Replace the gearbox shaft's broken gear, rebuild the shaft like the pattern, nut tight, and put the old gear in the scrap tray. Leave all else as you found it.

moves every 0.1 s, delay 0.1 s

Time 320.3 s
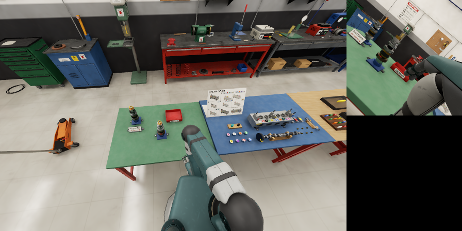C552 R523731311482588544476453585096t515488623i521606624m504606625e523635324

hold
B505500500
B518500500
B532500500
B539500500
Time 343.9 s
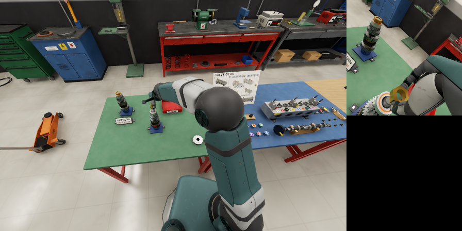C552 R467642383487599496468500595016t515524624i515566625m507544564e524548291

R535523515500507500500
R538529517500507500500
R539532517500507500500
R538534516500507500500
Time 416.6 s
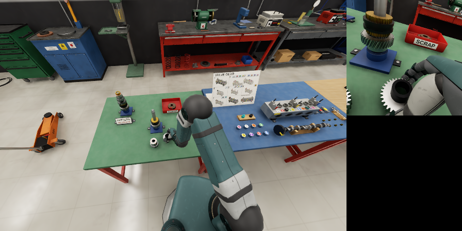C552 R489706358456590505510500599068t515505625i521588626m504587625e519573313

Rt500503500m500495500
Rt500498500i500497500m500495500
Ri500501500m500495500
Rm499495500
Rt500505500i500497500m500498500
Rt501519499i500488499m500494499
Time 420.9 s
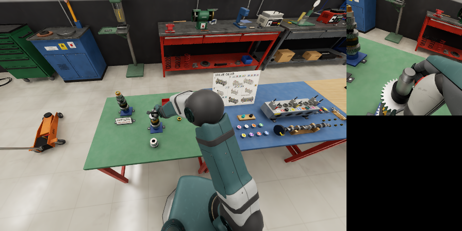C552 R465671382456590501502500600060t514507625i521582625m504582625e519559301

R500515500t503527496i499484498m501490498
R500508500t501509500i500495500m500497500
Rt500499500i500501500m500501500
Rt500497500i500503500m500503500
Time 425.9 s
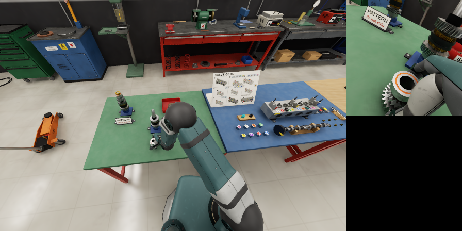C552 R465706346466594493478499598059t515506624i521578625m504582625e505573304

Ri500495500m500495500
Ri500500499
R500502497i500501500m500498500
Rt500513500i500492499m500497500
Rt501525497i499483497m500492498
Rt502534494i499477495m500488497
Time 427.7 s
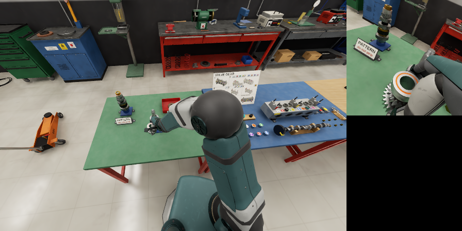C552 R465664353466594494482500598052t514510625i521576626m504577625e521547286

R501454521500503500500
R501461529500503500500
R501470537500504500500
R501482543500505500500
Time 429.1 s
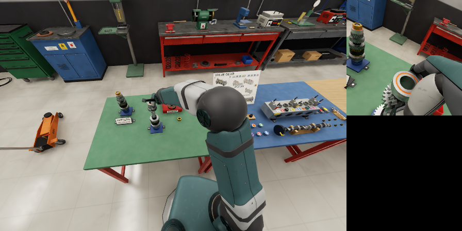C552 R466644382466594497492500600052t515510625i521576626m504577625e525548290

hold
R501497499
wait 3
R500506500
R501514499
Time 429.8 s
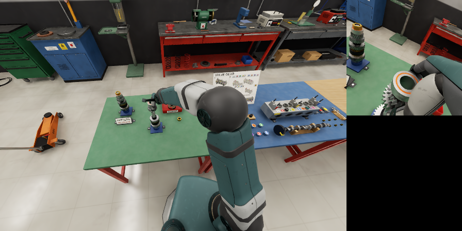C552 R466644382466594497492500600052t515510625i521576626m504577625e525548291

R501519499
R501519499
R500519500
R500520500
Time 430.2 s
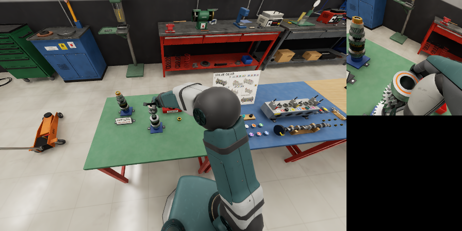C552 R466652382466594497492500600052t515510625i521577626m504577625e523551294

R501524498
R501523498
R501519498
R501516498t503526496i499480496m500493499
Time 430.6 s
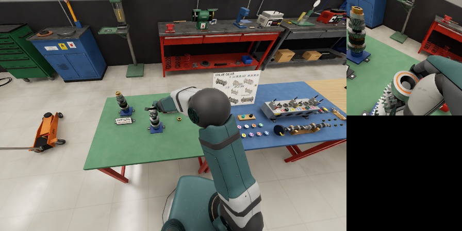C552 R466663382466594497492500600052t515510625i521577626m504577625e520555298

R500508498t501509500i500493499m500498500
R500502498t500499500i500501500m500501500
Rt500497500i500503500m500503500
Rt500495500i500504500m500505500
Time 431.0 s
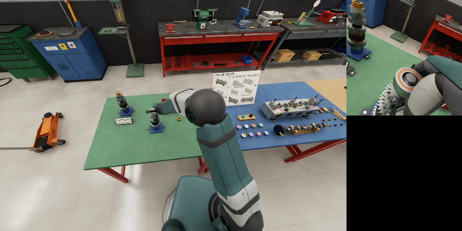C552 R465666382466594498492500600054t515509625i522578626m504578625e520557299

Rt500493500i500509500m500509500
Rt500498500i499509500
Rt500501500i499505500m500504500
Ri500500499
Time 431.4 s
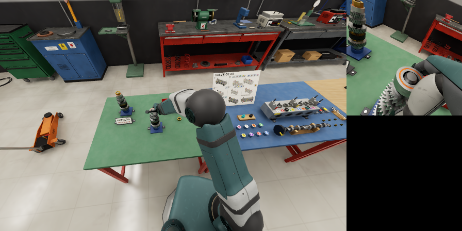C552 R466666382466594497492500600068t515504625i522587626m504586625e520557299

Rt500502500
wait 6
R501500501
hold
hold
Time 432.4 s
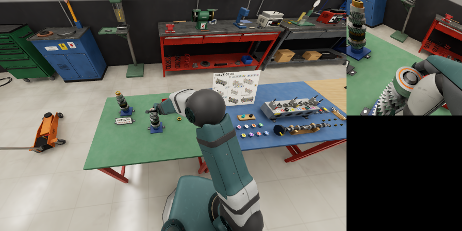C552 R466666382466594497492500600066t515506625i521587625m504587625e520557299

hold
R499494500501498498500t500503500i500496501m500496500
R499487500501495496500
R499480500501492493500t500503500i500496500
R499476500501490491500
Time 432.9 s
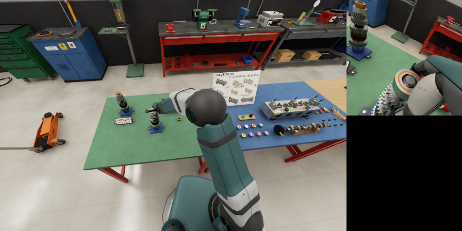C552 R466662382470595496487500599061t516508625i521584626m504584625e521555297

R498475500502488490500t500512499i499492499m500496499
R498477500503487490500t500503500i500498500m500498500
R498483499503487491500t500512499i500493500m500496500
R498488499503487491500t499495500i500504500m500502500
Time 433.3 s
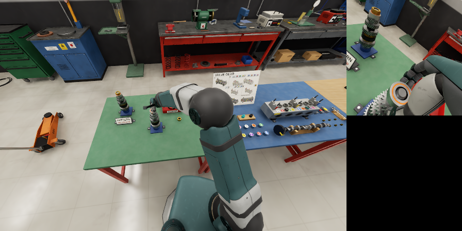C552 R465654382483599495471500596049t516515624i521578625m504581625e522552295

R497492499503488492500m500502500
R497493499503489493500t500503500i500495500m500494500
R498495499503491494500t500509500i500489500m500488500
R499496500502494496500t500511500m500488500
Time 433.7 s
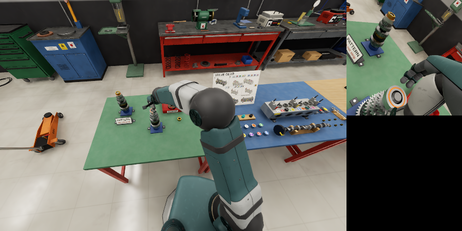C552 R465649382496600498454500589052t515513624i521580625m504581625e521551294

R500498500501497498500t500508499i500496500m500498500
Rt500503500i500498500m500498500
Rt501507498i500494499m500497499
Rt501515496i500488497m500492498
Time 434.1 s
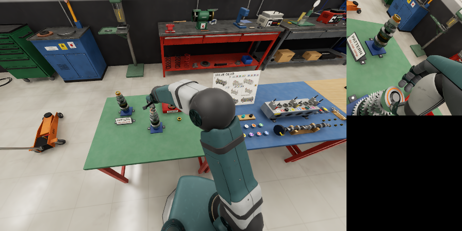C552 R465648382500600500449500586031t515524624i521569625m504571625e521551293

Rt500503500i500497500m500495500
Rt500501500i500499500m500499500
Rt501510498i500494499m500497500
Rt500500501i500499500m500499500
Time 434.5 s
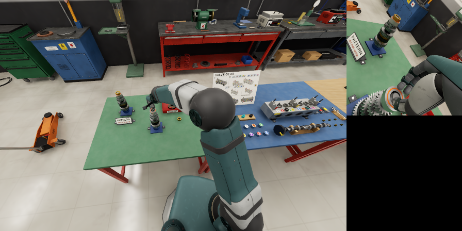C552 R465649382500600500449500586018t516531623i521563624m504566625e521551293

Rt501509498i500494499m500495499
Rt499491503i500506502m500501501
R500503500
R500505500t499491502
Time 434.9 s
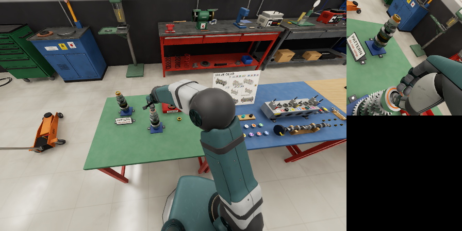C552 R465649382500600500449500586009t516537622i521559624m504563624e521551293

R500504500
hold
hold
hold
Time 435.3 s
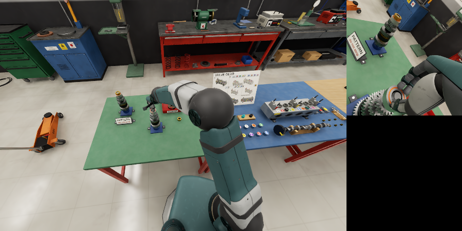C552 R465650382500600500449500586021t515529624i521565625m504565625e521552294

R500502499
R500505499
R500507500
R500510500
R501513500i500501500
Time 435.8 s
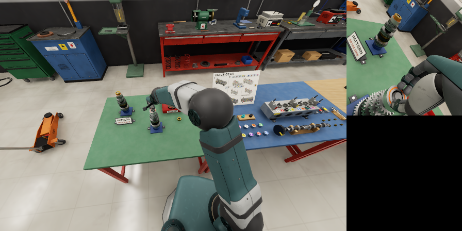C552 R464650382500600500449500586021t515528624i521564625m504564625e521552295

R501515500
R501515500m500502501
R501514500
R501514500i500502501
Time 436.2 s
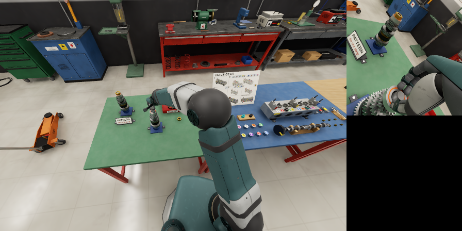C552 R464652382500600501449499586021t515528624i521564625m504564625e520553295

R500516500i500502501m500503502
R500518500
R501519500t500500501i500503501
hold
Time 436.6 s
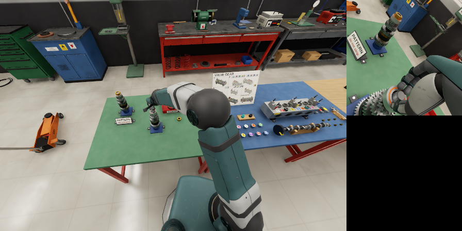C551 R464653383499600501449499586021t515528624i521564625m504565625e519553296

R501520500m500503501
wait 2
R499503502t500494501i501508501m500507501
R500502501t500493501i501509500m501508501
R501498500i501508500m501507500
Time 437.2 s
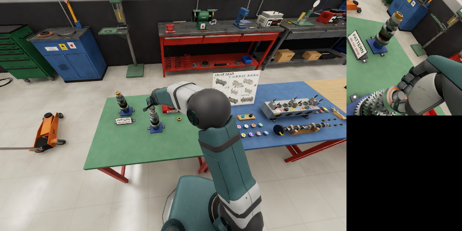C552 R464652382500600500449500586030t515526625i521571626m504570626e521552294

R503492498i500500499m500502500
R501491500t501499500i500497500m499498500
Rt500501499m499497499
Rt500502499m500497499
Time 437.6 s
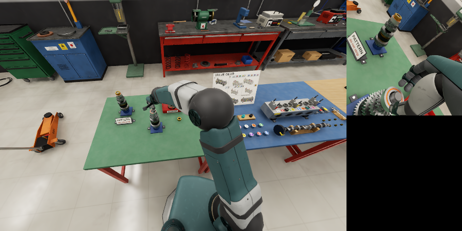C552 R465650382500600500449500586034t515523625i522571625m504572626e521551294

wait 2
Rt500496501i499505501m500496498
Rt500485502i498517502m500484487
Rt500473501i495528500m501474467
Rt500469498i494529497m502480461
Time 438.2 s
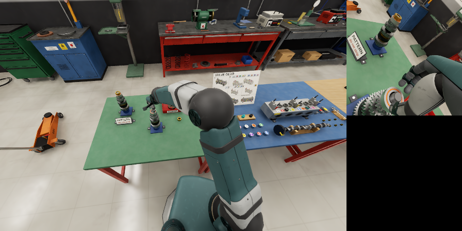C552 R465650382500600500449500586035t515520625i521576627m504564621e521551294

Rt501477497i496520496m501491469
Rt500487497m501499481
Rm500500490
hold
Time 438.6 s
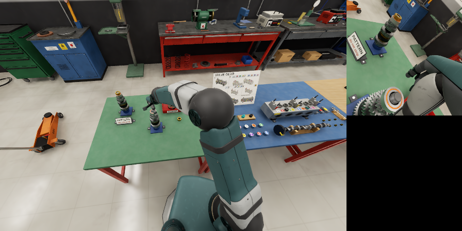C552 R465650382500600500449500586071t515489623i516606624m506544578e521551294

R501501501t500505501i500495501m500500498
R508506502500502501500t500512502i500488502
R516512505499505501500t500514501i500488501
R526519508499507502500t500513500i500487500
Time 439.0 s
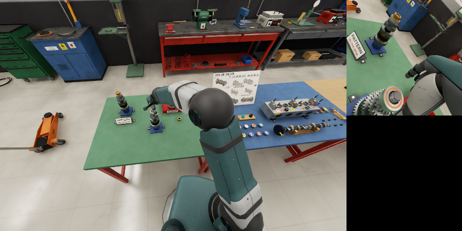C552 R466651382500600500450500587064t515493624i516600625m506544575e521552294

R533526510499509502500t500510500i500488500
R537528511499510502500t500512500i500487500
R539529511499511502500t500506500i500495500m500500499
R540529511499511502500t500515499i500487499m500500497
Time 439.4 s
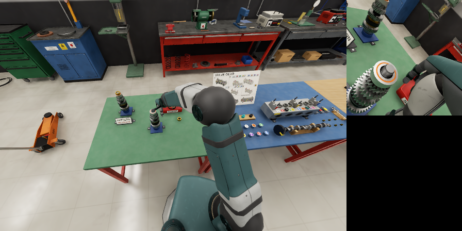C552 R481663387496600498464500593038t515510625i516582625m506544575e526555300

R540529512500511502500t500503500i500498500m500499500
R540530512500511502500t500499500m500500501
R540530512499511503500t500497500
R540529512500511503500
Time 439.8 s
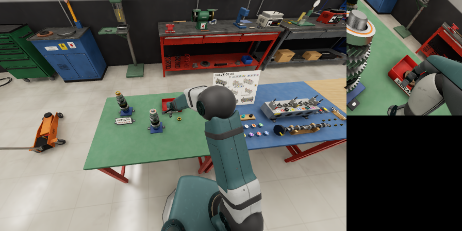C552 R495674391493600498478500597030t515516625i516577625m506543574e529559306

R540529511500511502500
R539528510500510502500
R535525510500510502500
R528520508500508502500
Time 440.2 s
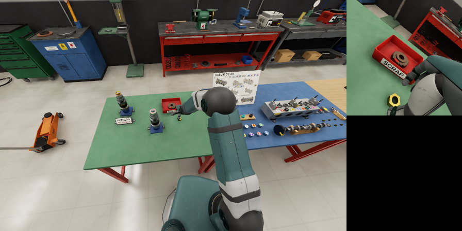C552 R512687395488599499494500600032t515515624i516579625m506544575e535566313

R520514505500505501500
R510506503
hold
R501500500
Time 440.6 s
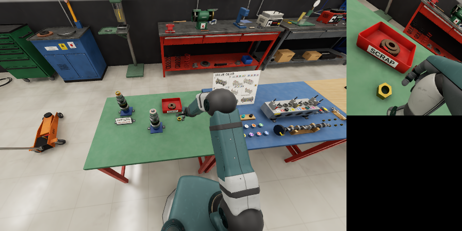C552 R520693398486599500502500600032t515515624i516579625m506544575e538570317

hold
R500501500
R496504504
R491509509500499500500
R488516512500498500500
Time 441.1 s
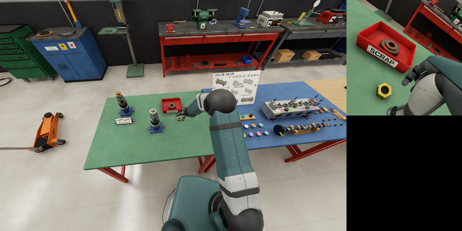C552 R519694399486599500502500600032t515515624i516579625m506544575e537573318

R488521511500498500500t500504500i500496500
R491521507t500509499i500492499m500500499
R495518503t500503500i500497500m500500499
R498514500501499500500t501511499i501490499m500500498
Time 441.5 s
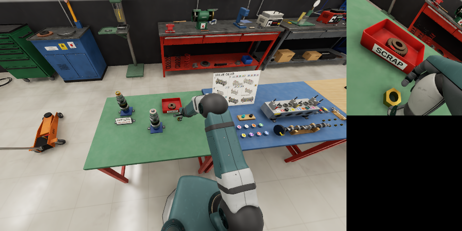C552 R515703403487599499500501600024t515520624i516574625m506544574e535581322

R498510500t500498500i500502500m500500501
R499506499m500500501
Rt499494501i499505501
Rt499497501
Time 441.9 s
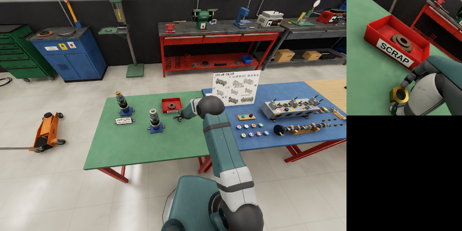C552 R514707403487599500499500600024t515520624i516574625m506544574e535584323

Rt500499500
Rt500507500i500495500
Ri500494500
Rt500505500i500494500
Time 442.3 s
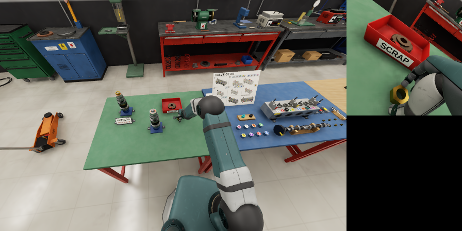C552 R514706403487599500499500600023t515521624i515573626m506544574e535584323

Rt500505500i500494500
Rt500504500i500494500
Rt500500499i500498500
Rt500504499i500493498m500500499
Rt501510498i501489497m500500497
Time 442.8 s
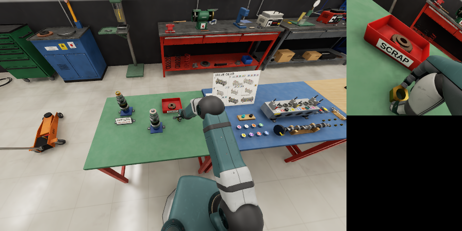C552 R514706403487599500499500600017t515524624i515569626m506544574e535584323

R500498500t501514497i501486496
R500489500i502488497m500500497
R499477500t501515496i502487496m500500497
R494464498500499500500m500500497
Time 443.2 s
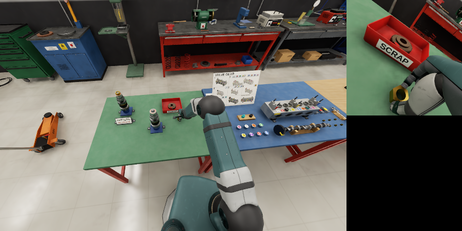C552 R514705403487599500499500600015t515525624i515567625m506544571e535582322

R488456495500498500500t501514497m500500497
R481454491500496500500
R474456488499495500500m500500497
R470457487499494500500
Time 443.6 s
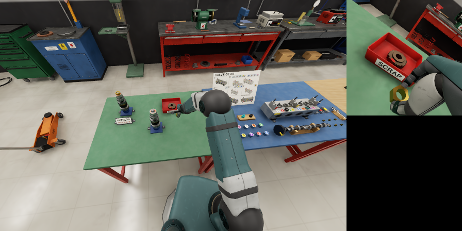C552 R508685400487599500494499600015t515525624i515567625m506544568e533566313

R469457487500494500500m500500497
R470458487500494500500
R469458487499494500500m500501498
R469458487499494500500
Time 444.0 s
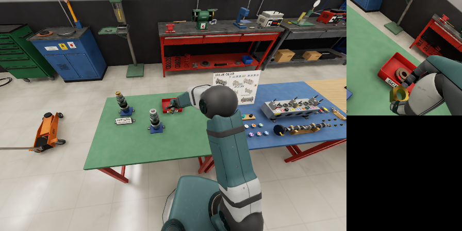C552 R495667395487599498486500599015t515525624i515567625m506544564e530556303

R469458486500494500500
R468458486500494501500
R467461486500494501500
R463472484500493500500
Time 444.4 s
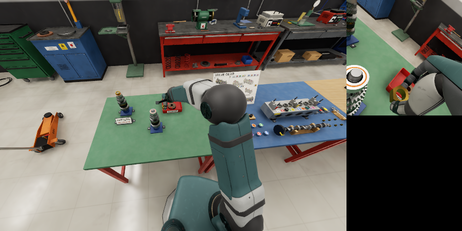C552 R483651390487599497478500598016t515525624i515567625m506545564e528550296

R461486483499492500500
R467497486499494500500
R476504490500496500500
R487504494
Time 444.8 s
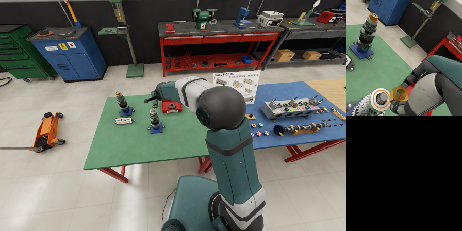C552 R469643384488599496468500595016t515525624i515567625m506545564e525548292

hold
hold
R500500499500500500500
hold
hold
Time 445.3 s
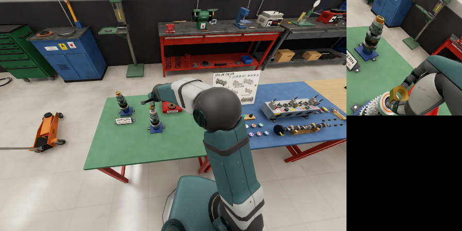C552 R465644382488599495466500594016t515525624i515567625m506545564e523549292

R500504500
R500509499
R500511499
R500509499
R501508500
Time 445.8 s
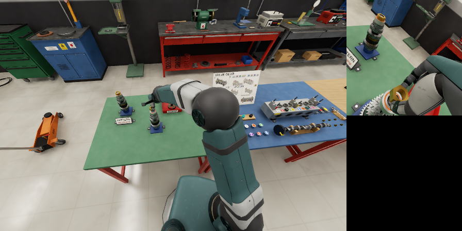C552 R465647382487599495466500594016t515525624i515567625m506545564e523550293

R501507500t500511498i501490498m500500499
R500505500t500504499i500497499m500500499
Rt500499500i500501500m500500501
Rt500496500i500503500m500500501
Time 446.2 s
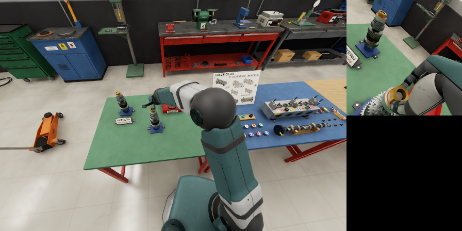C552 R465650382487599495466500594017t515525624i515568625m506545563e522551294

Rt501495500i501504500
Rt501490500i501509500m500499505
Rt500493500i500507500m500500506
Rt500496500m500500506
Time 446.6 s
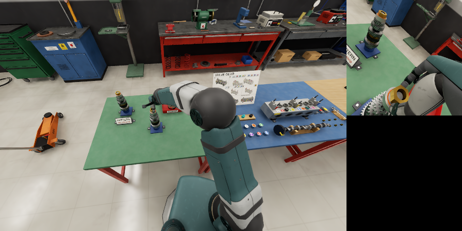C552 R465650382487599495466500594027t515518624i516575625m506544566e522551294

Rm500500505
Rm500499504
R500499500501499500500t500497500i500503500m500499503
R500500500502495497500
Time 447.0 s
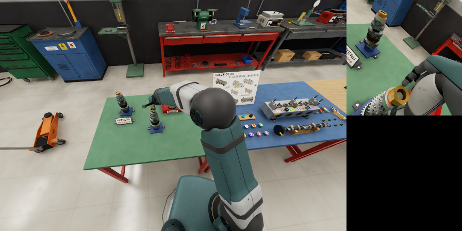C552 R465650382487599495466500594030t515516624i515577625m506544572e522551294

R499500501503490493500t500498500m500500501
R498500501503488492500
R499501499503489493500
R500500499502493496500
